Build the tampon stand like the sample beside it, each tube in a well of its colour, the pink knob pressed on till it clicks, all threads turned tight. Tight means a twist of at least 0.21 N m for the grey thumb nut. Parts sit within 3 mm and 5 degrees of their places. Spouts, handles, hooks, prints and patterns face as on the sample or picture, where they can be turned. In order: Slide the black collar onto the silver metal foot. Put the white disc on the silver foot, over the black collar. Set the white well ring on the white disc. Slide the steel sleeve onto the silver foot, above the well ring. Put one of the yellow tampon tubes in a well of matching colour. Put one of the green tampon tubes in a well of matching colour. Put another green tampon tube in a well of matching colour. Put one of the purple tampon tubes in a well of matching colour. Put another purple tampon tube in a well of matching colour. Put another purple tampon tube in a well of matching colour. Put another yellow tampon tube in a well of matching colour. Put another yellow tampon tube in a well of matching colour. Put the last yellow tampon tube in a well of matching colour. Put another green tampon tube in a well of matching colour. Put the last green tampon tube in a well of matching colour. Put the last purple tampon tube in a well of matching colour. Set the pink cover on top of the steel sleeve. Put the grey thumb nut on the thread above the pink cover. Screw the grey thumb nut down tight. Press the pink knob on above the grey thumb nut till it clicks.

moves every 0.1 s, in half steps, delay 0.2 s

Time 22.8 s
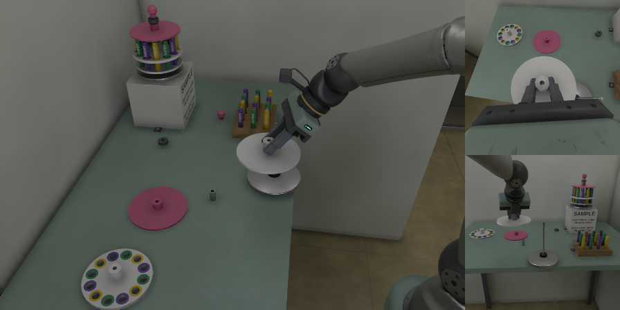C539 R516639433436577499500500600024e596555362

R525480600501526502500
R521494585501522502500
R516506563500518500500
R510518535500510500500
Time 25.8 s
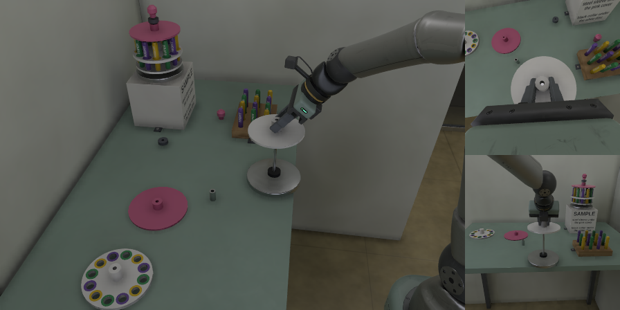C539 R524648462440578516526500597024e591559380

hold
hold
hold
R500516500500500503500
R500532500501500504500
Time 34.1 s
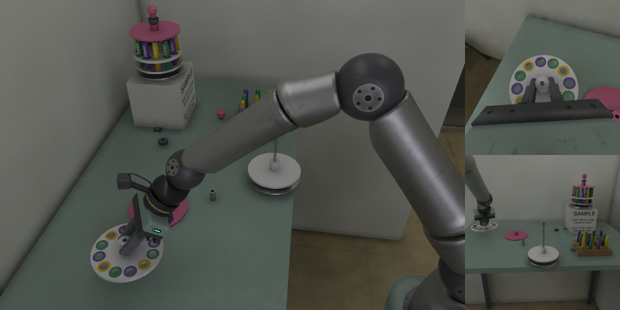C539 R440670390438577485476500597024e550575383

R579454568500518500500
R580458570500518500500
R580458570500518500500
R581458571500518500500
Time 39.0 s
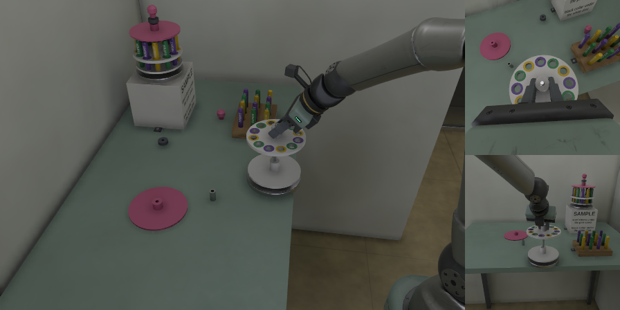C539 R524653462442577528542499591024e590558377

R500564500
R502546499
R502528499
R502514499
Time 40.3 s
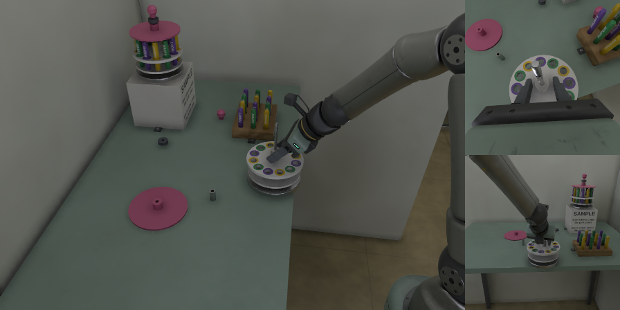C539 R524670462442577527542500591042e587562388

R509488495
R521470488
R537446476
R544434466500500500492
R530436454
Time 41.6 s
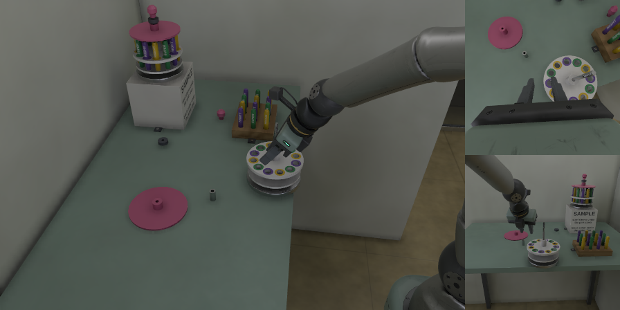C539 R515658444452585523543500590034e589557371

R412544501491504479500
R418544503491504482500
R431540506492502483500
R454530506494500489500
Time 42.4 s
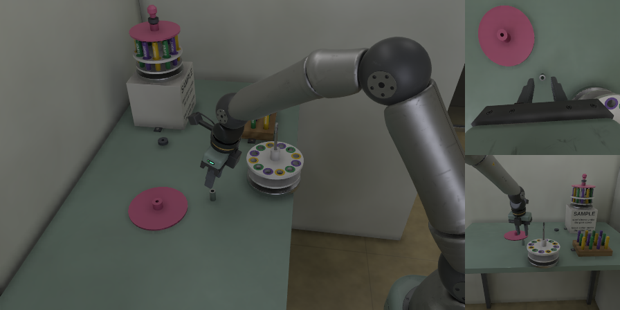C539 R484675443477597512545500589034e557572386

hold
hold
R500512500
R500524500
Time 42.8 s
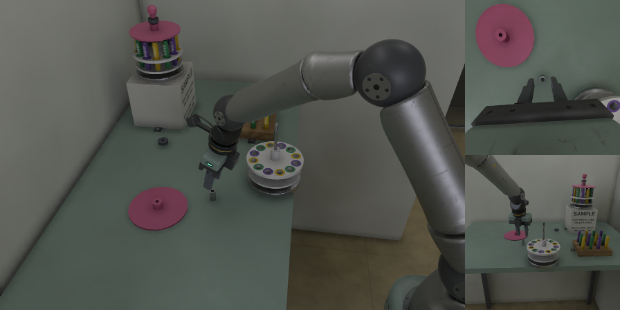C539 R483676443477597512545499589034e556572387

R498538501
R498544501
R500538500
R500524500
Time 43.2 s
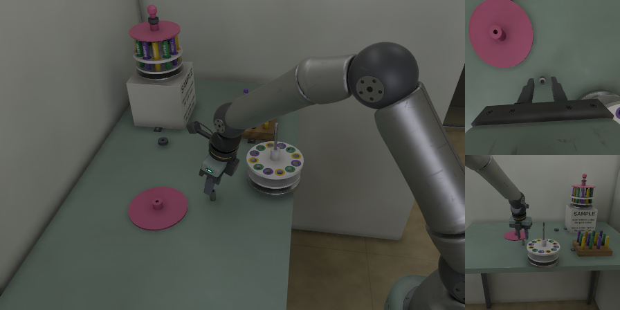C539 R483683443477597512545500589034e554574388

R500512500
R500508500
hold
hold
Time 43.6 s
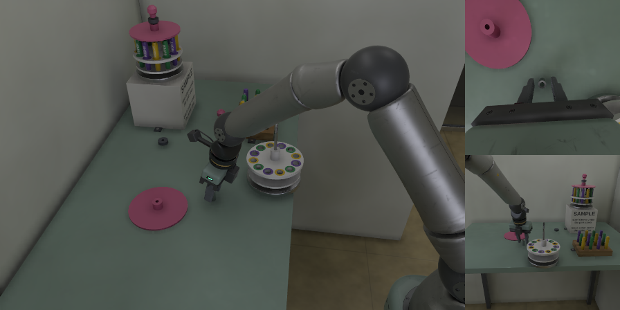C539 R483687443477597512545499589034e552576390

R500500500498500501475
hold
hold
hold
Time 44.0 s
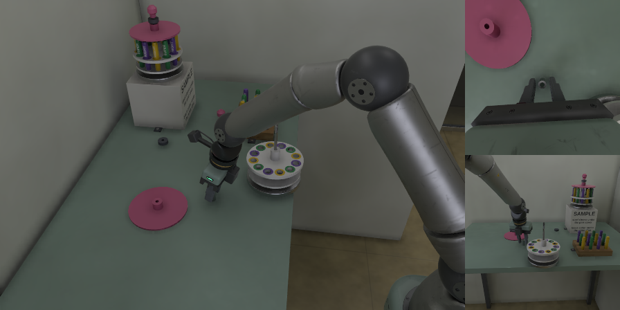C539 R483688443477597512545500589015e552576390

hold
R500500500500500500495
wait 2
R503484500500502500500
R507466502
R523442510500502500500
R539426518500504500500
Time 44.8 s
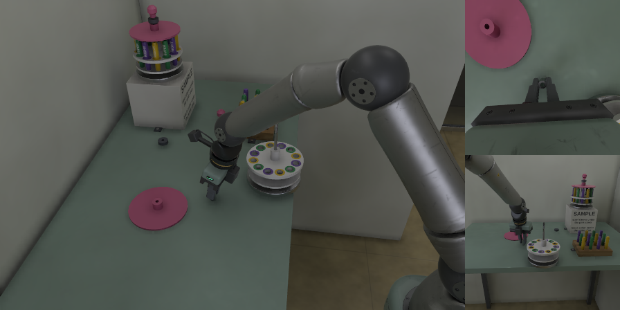C539 R483687443477597512546500589014e553576390

R551420523500506500500
R555422525500506500500
R558422528500506500500
R558424526500506500500
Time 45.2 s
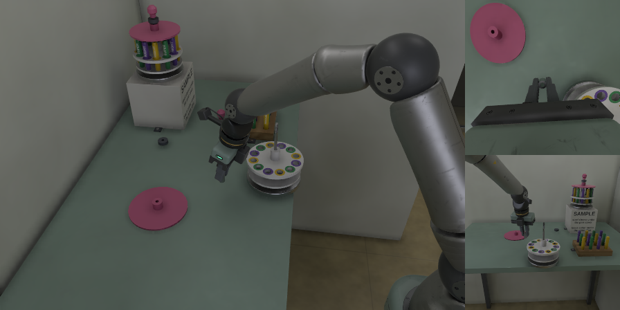C539 R491672446477596512548500588014e562569386

R559424527
R562426528499504498500
R563426529499506498500
R562428528502506499500
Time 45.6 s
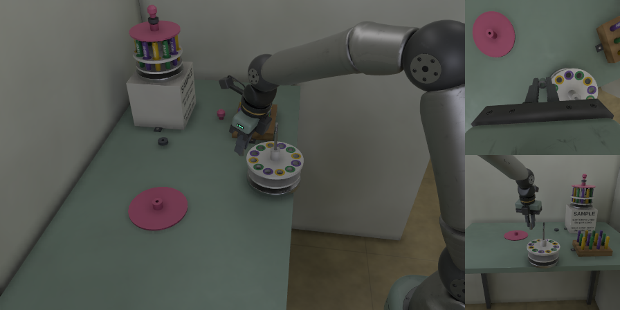C539 R504655452477596513552500586014e572563382

R559436527502506499500
R557446527500506500500
R544470521
R531492514500502500500
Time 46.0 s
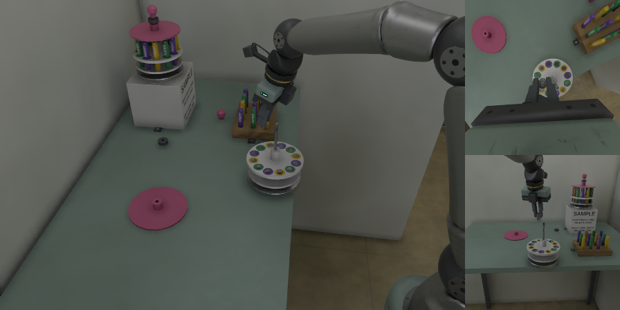C539 R518639459478597515556500583014e580560378

R516512508
R505522503
R500518500
R499510498
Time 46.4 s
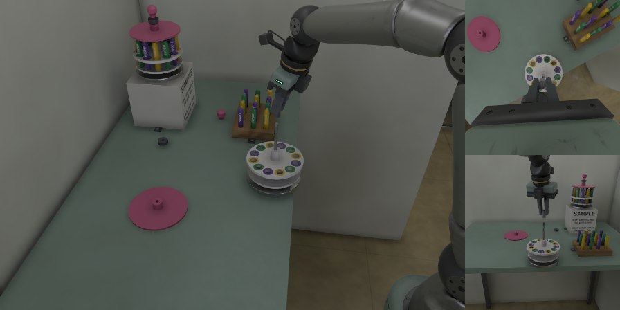C539 R525636462478597515557500582014e583559377

R500506500
R500504500
hold
hold
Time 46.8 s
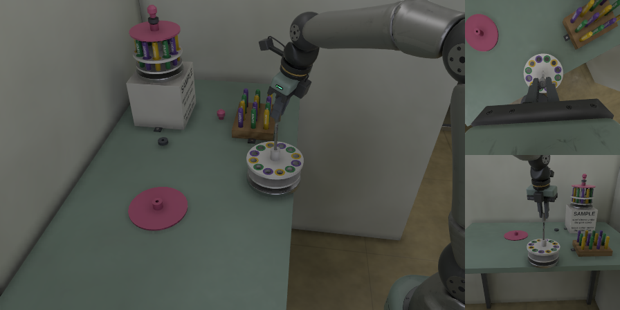C539 R525639462479597515557500582014e583560378

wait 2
R500502500
R500506500
R500510500
R500512500
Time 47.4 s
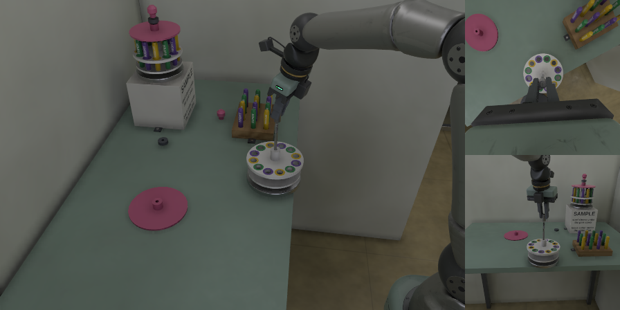C539 R525640462479597515557500582014e583560378

R500512500
R498510501
R498512501499500498500
R497512500498500497500
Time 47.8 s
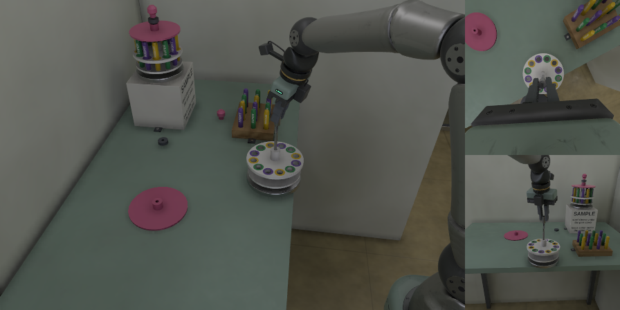C539 R525642462478596515557500582014e582560378

R497512500498500497500
R498510501
R501510502
R500512500
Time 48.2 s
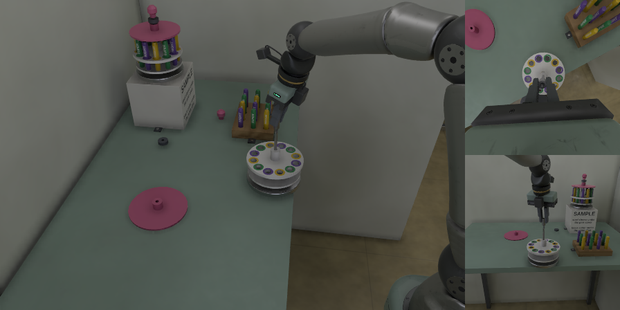C539 R525645462480597514557500582014e581561380

R500512500
R500510500
R498510501
R498512501
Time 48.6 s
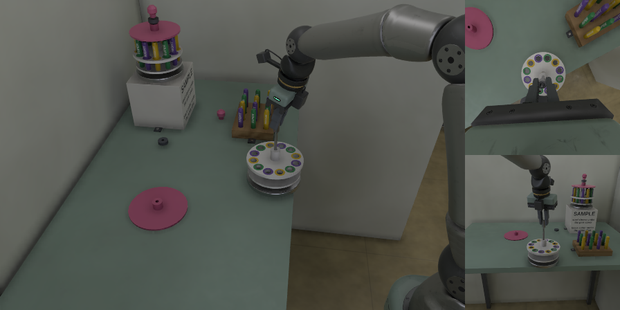C539 R525647462480597514557500582014e580561380

R498512501
hold
R498504501
hold
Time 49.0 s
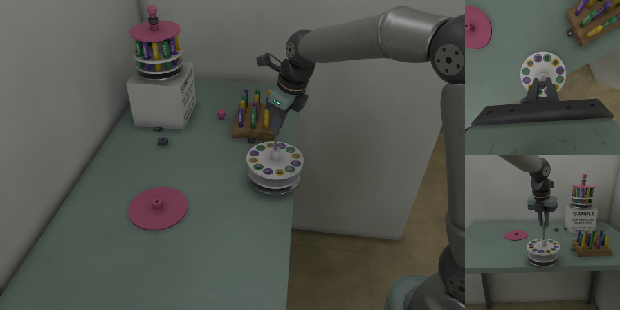C539 R525649462480597514557500582014e580561381

hold
R500514500501500502500
R502528499502500503500
R502542499502500503500
R502550499
R500542500
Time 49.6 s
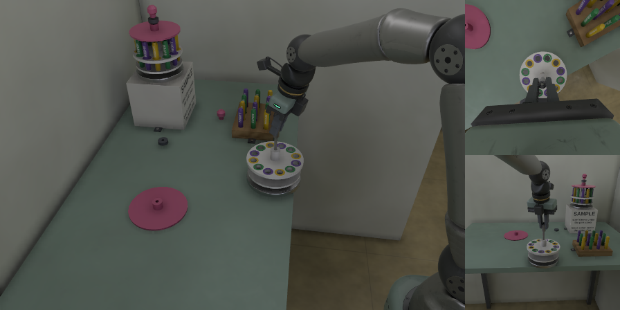C539 R525652462479597515557500582014e580561381

R500526500
R500514500
R500508500
hold
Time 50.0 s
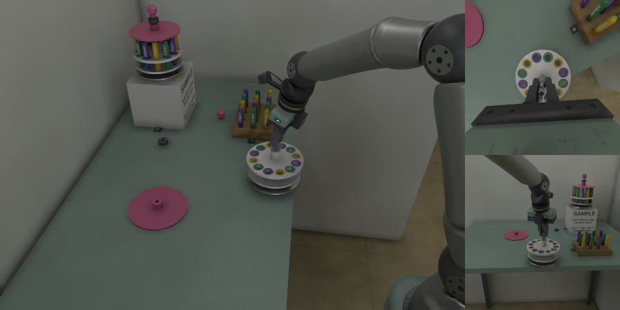C539 R525661462478596515557500582014e578562384

hold
R500500500498500501514
hold
R500500500500500500500
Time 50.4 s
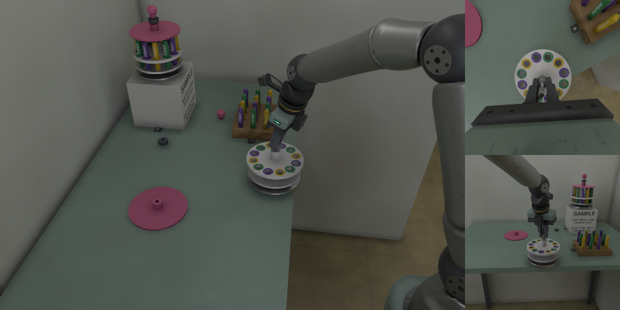C539 R525662462478596515557500582014e578563384

hold
hold
hold
R503484498
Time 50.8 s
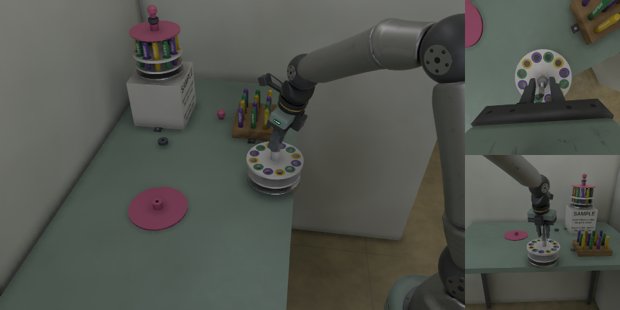C539 R525662462478596515557500582028e578563384

R508464494
R514436492
R519416492
R522404498
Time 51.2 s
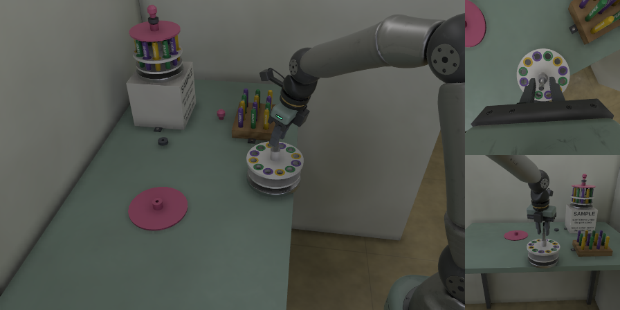C539 R526656461478596515557500582028e579562382

R520404510
R513416533499502498500
R507436555499506498500
R499470580499510498500
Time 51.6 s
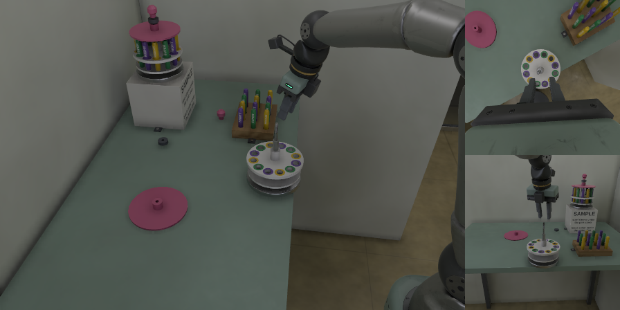C539 R530636462478596515557500582028e585559376

R490500594498512497500
R485524598498512497500
R484538596498512497500
R486546592499514498500
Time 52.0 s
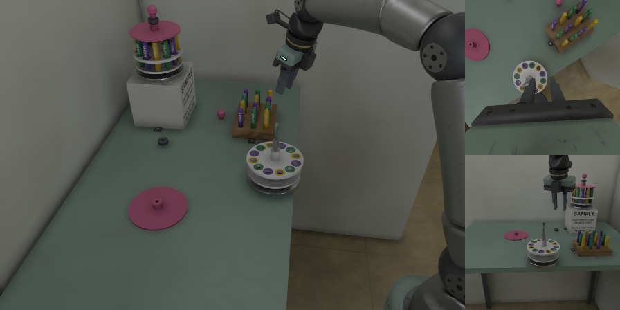C539 R530631480481597515563501577028e579563387

R483554589499514498500
R484560581499512498500
R485568575498512497500
R487580561498514497500
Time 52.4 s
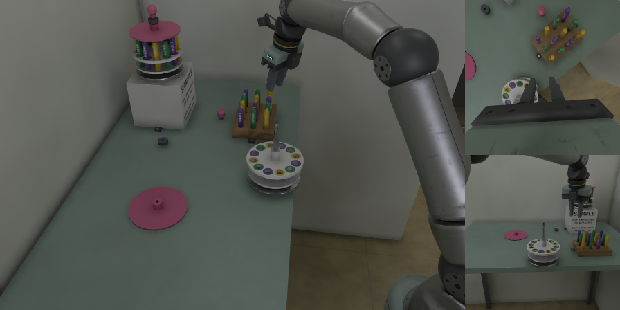C539 R526641500485598514571501571028e569576405

R490588546499514498500
R495586526500510497500
R498578514500508497500
R498556504
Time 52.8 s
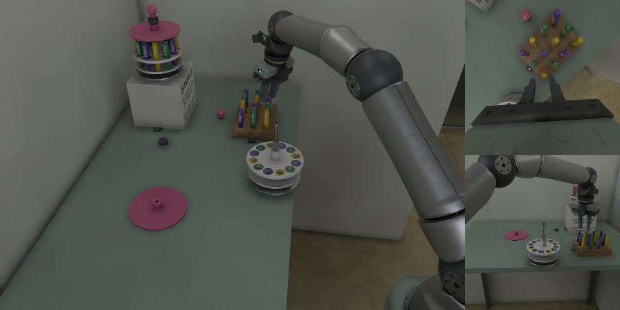C539 R524659512488598513577501564028e563591419

R500536500
R502518499
R500510500
hold
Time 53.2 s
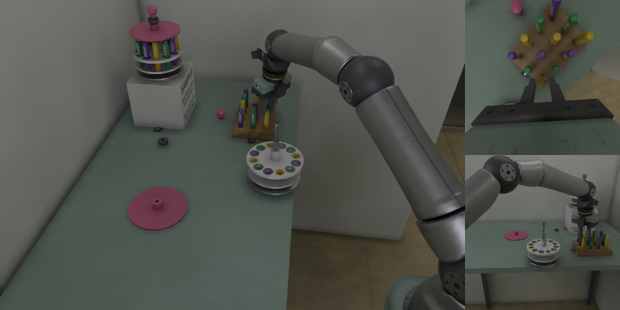C539 R524670513490598514579500561028e561595422

hold
hold
R500500500500500500486
hold
hold
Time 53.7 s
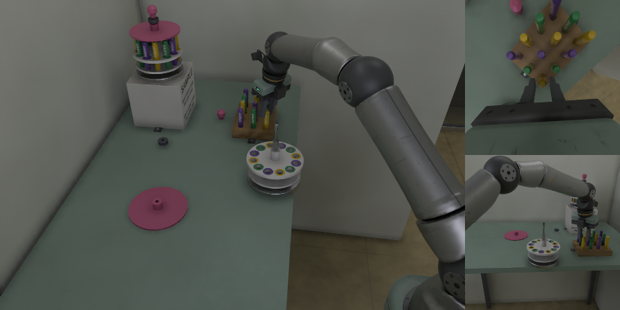C539 R524671513490598514579500562028e561596422

hold
R500492500
R500476500
R500450497
R501424492
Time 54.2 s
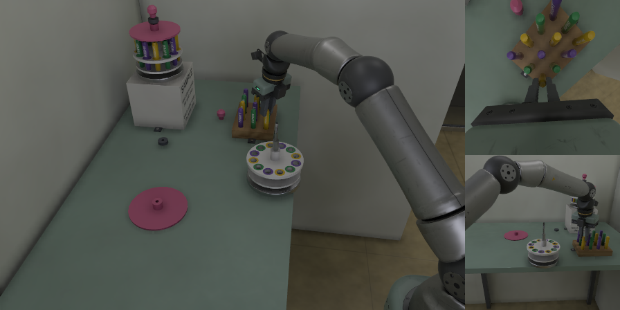C539 R524670513490598514579500562015e561595422

R500412477
R500418454
R500434429
R499454412
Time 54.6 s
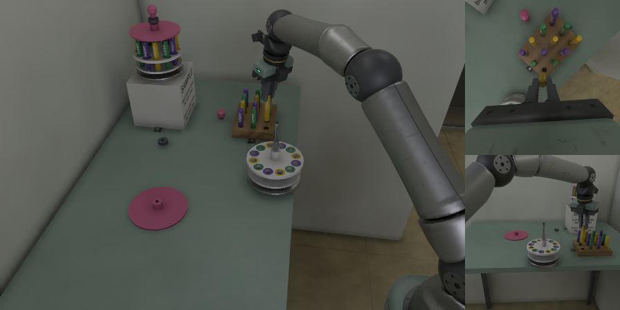C539 R524653509489598514579500562015e563591418

R498474403
R498488400
R500504409
R500520429
